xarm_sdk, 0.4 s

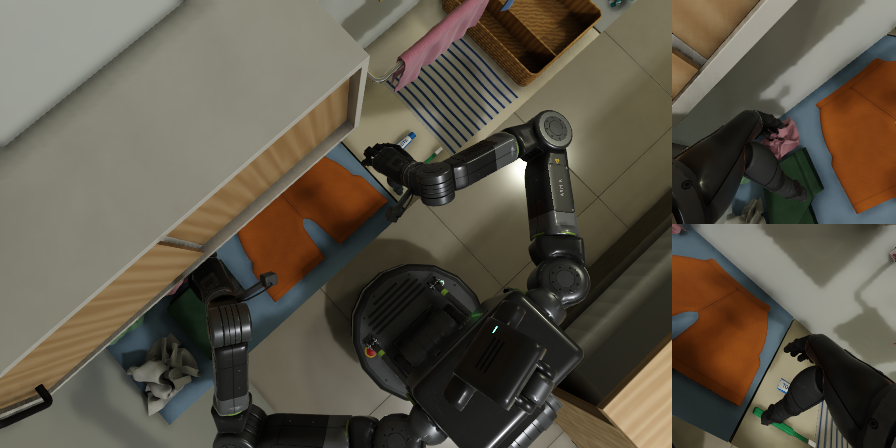R 475 -156 120, 0 0 -100, 100 4 0, 96, tips 15 -9 124, 21 104 125, 4 106 125, -12 103 122, -28 102 103. L 543 271 198, 0 0 -100, -100 5 0, 96, tips 15 9 124, 21 -104 125, 4 -105 125, -12 -103 122, -28 -102 103. Base. Camera 373 100 1179, 9 -8 -99, -68 -73 0
right.set_servo_cartesian([475.0, -156.1, 120.1, -179.8, 0.1, 92.2])
right.set_gripper_position(850)
right.move_thumb(15.0, -9.4, 123.7)
right.move_index(21.1, 103.6, 124.7)
right.move_middle(3.9, 105.9, 125.3)
right.move_ring(-12.5, 102.6, 121.7)
right.move_little(-28.1, 101.9, 103.5)
left.set_servo_cartesian([542.9, 271.0, 197.8, 179.8, -0.1, -92.7])
left.set_gripper_position(850)
left.move_thumb(15.1, 9.4, 123.7)
left.move_index(21.1, -103.6, 124.7)
left.move_middle(4.0, -105.1, 125.3)
left.move_ring(-12.5, -102.7, 121.6)
left.move_little(-28.0, -102.0, 103.5)
base.move(0.0, 0.0, 0.0)

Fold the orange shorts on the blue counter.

right.set_servo_cartesian([470.8, -150.9, 109.6, -179.9, 0.0, 100.5])
right.set_gripper_position(753)
right.move_thumb(15.0, -2.4, 124.3)
right.move_index(21.1, 96.9, 125.0)
right.move_middle(4.0, 98.1, 125.3)
right.move_ring(-12.5, 96.9, 121.7)
right.move_little(-28.2, 96.5, 106.7)
left.set_servo_cartesian([544.1, 228.9, 140.1, 179.6, 0.0, -102.9])
left.set_gripper_position(750)
left.move_thumb(15.1, 2.3, 124.3)
left.move_index(21.1, -96.9, 125.0)
left.move_middle(4.0, -97.1, 125.2)
left.move_ring(-12.5, -96.9, 121.6)
left.move_little(-28.1, -96.5, 106.7)
